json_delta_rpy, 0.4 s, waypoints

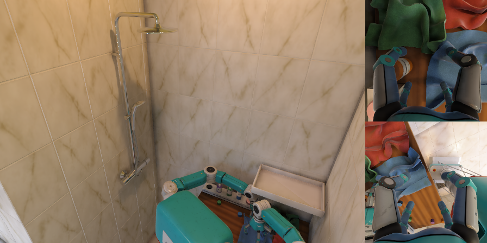R 302 -233 186, 0 0 -100, -71 70 0, 81, tips 0 -47 123, 47 0 123, 0 47 123, -47 0 123. L 523 -132 60, 22 -36 -91, -39 -88 26, 100, tips 0 57 123, 56 0 123, 0 -56 123, -56 0 123. Base. Camera -506 -622 1357, 53 69 -49, 79 -61 0

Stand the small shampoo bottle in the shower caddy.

{"right": {"position": {"x": -0.1, "y": -0.1, "z": 0.0}, "grip": 0.65, "thumb": {"thumb_x": 0.0, "thumb_y": -0.4, "thumb_z": 0.2}, "index": {"index_x": 0.0, "index_y": 0.0, "index_z": 0.5}, "middle": {"middle_x": 0.0, "middle_y": 0.1, "middle_z": 0.5}, "ring": {"ring_x": -0.3, "ring_y": 0.0, "ring_z": 0.0}}, "left": {"position": {"x": 60.0, "y": 26.5, "z": -7.2}, "rotation": {"roll": -0.4, "pitch": -0.1, "yaw": 0.1}, "thumb": {"thumb_x": 0.0, "thumb_y": 0.2, "thumb_z": 0.0}, "index": {"index_x": 0.4, "index_y": 0.0, "index_z": 0.0}, "middle": {"middle_x": 0.0, "middle_y": -0.4, "middle_z": 0.0}, "ring": {"ring_x": -0.4, "ring_y": 0.0, "ring_z": 0.0}}, "base": {"forward": 0.2, "left": 0.0, "turn_left": 0.0}}
